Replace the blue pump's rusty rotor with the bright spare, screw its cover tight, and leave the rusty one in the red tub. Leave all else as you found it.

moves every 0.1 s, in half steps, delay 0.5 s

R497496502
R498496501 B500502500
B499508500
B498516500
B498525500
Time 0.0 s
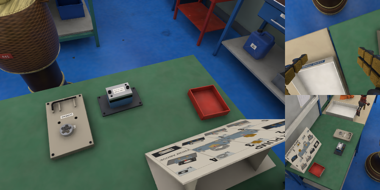C553 R361610330500600501599500511132e351464400

B497533500
B497540500
R502498503 B496546500
B495552500
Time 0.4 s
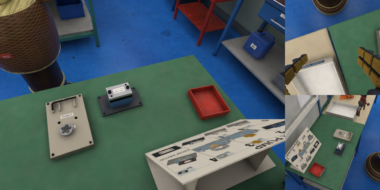C553 R363610330500600501599500511132e354464400

B495557500
B495561501
B494563501
B494564500
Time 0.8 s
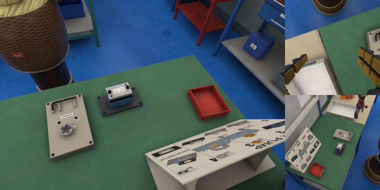C553 R379610333500600501599500511132e369464403

B495564500
B495563500
B494560500
B495556500
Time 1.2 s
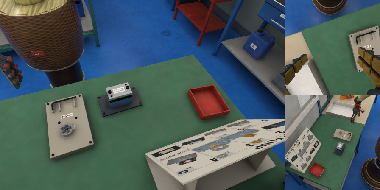C553 R400610337500600501599500511132e387464407

B495552501
B496547501
B496540500
B497533500
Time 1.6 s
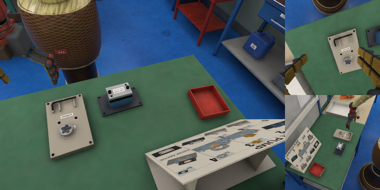C553 R426610342500600501599500511132e413464412

B498525500
B499516500
B499508500
hold
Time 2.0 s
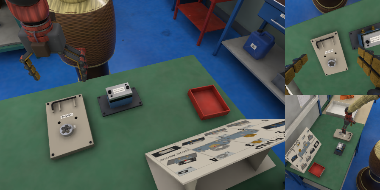C553 R448610347499600501599500511132e438464417

hold
hold
hold
R514498503500508500460
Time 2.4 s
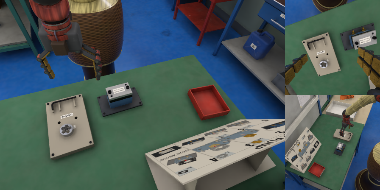C553 R456610348499600501599500511132e445464418

R531500505500518500460
R558504507500532500460
R581508510499544498500
R593510512499552498460
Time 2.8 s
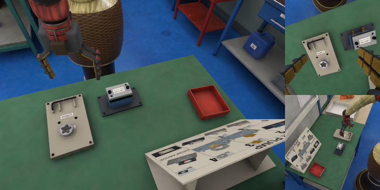C553 R455610348500600501599500511132e446464418

R593508512499552498460
R572506511499540498460
R545502508499526498460
R518498503498512497460
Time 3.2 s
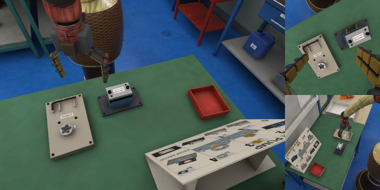C553 R467612349499600501599501490120e451465418

R503496501498504497460
R497496502501500497460
R498496504502500499460
R499498503500500500467
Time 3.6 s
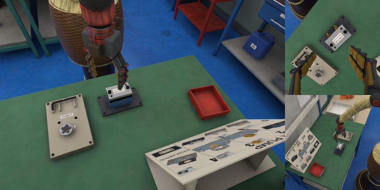C553 R482614351499600500592501461084e458467417

hold
hold
hold
hold
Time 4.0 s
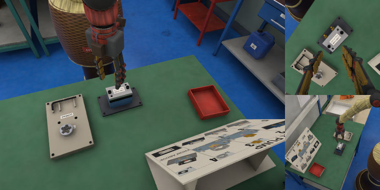C553 R483614351500600500591500459052e458467418

R497494502
R495492503
hold
hold
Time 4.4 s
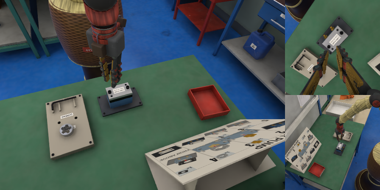C553 R483614351500600500591500459023e458467418

hold
R497506502
R493516504
R488536507
R485548509
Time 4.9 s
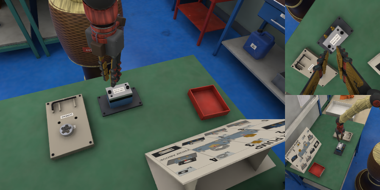C553 R483613351500600500591500459023e458466418

R485554509
R487548506
R491538505
R493528504
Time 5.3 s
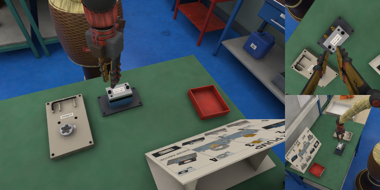C553 R482617351500600500591500459023e458468416

R497516502
R498508504
hold
hold
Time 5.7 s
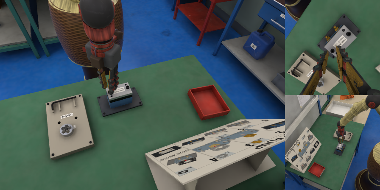C553 R479627353500600500591500459023e459472412

R498496501500500500477
R498498501
hold
hold
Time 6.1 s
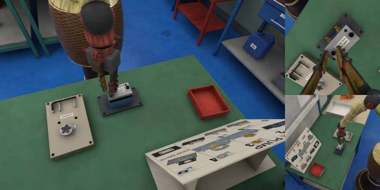C553 R479631353500600500591500459023e460475409

hold
hold
hold
hold
hold
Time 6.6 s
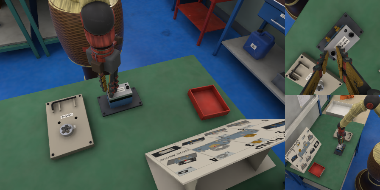C553 R479631353500600500591500459021e460475409

hold
hold
hold
R496496505500456500500
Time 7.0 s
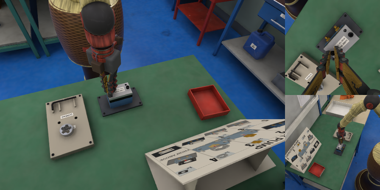C553 R480631352500600500591500459010e460475409

R496496505500410500500
R496496505501388502500
R496496505501394502517
R496496505500432500500
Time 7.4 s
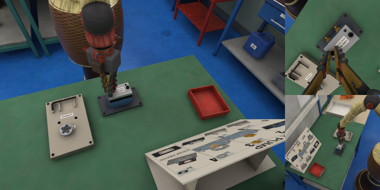C553 R479631352500600500591500459009e460475409

R496496505500472500500
hold
hold
hold
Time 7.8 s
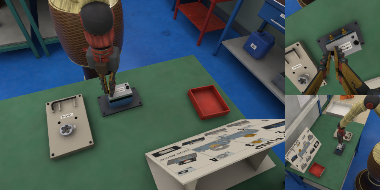C553 R479631352500600500600500507008e460475409

hold
hold
R497498502
R487498498
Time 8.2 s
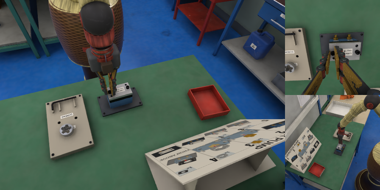C553 R479631353500600500593500537018e460475409

R476496498
R472496515
R475496536
R486498539
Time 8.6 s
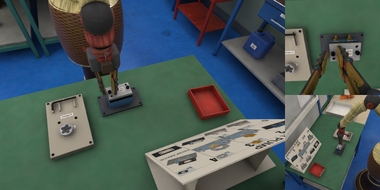C553 R479631353500600500593500537026e460475409

R501500521
R519498470
R531498432
R516498437
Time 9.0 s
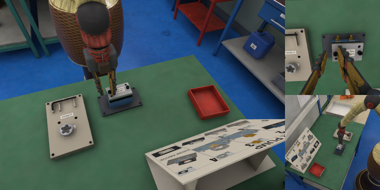C553 R477631354501600500593499537027e457473410

R491498473
R474494515
R468494540
R465494554
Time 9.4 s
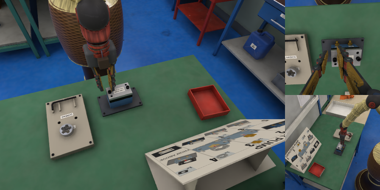C553 R478631353500600500593500537026e460476408

R467496555
R484496543
R501496521
R519496470
